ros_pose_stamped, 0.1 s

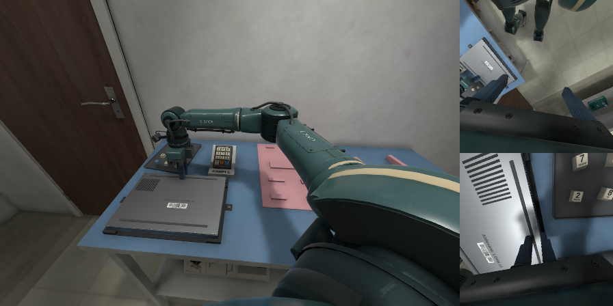R 543 -210 40, -7 8 -99, 71 -70 -11, 18. L 316 157 399, 0 0 -100, 0 100 0, 110. Base. Head -40 36. Camera 96 -56 448, 62 -52 -58, -64 -77 0
right_pose: {position: {x: 0.5427, y: -0.2098, z: 0.0399}, orientation: {x: -0.921, y: -0.386, z: 0.019, w: 0.050}}
right_gripper: {position: 0.0177}
left_pose: {position: {x: 0.3159, y: 0.1574, z: 0.3990}, orientation: {x: 0.000, y: 1.000, z: 0.000, w: 0.000}}
left_gripper: {position: 0.1100}
base: {forward: 0.0000, left: 0.0000, turn_left: 0.000}
head: {pan: -0.697, tilt: 0.620}

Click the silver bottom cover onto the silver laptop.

right_pose: {position: {x: 0.5427, y: -0.2098, z: 0.0398}, orientation: {x: -0.921, y: -0.386, z: 0.019, w: 0.050}}
right_gripper: {position: 0.0277}
left_pose: {position: {x: 0.3160, y: 0.1572, z: 0.3992}, orientation: {x: 0.000, y: 1.000, z: 0.000, w: 0.000}}
